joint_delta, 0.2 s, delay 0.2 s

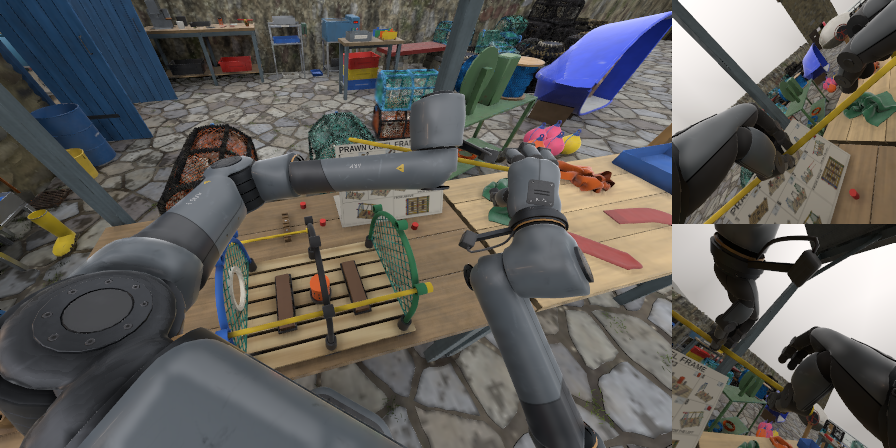R joints 13 24 -27 127 -31 -45 48, 595 -112 392, 86 9 -50, 50 8 86, 48, tips 17 14 123, 26 79 125, 6 79 125, -15 78 121. L joints 67 41 -56 108 23 -81 69, 658 10 378, 40 0 -92, -91 9 -40, 5, tips 17 -35 123, 24 -57 125, 6 -55 124, -13 -52 121. Torso joints 704. Base. Camera 123 33 657, 61 28 -74, 42 -91 0

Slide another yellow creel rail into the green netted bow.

R548466490443440461511500t500499500i500500500m500500500r500500500 L500500501501501500500495t501481493i499510496m500506497r500503499
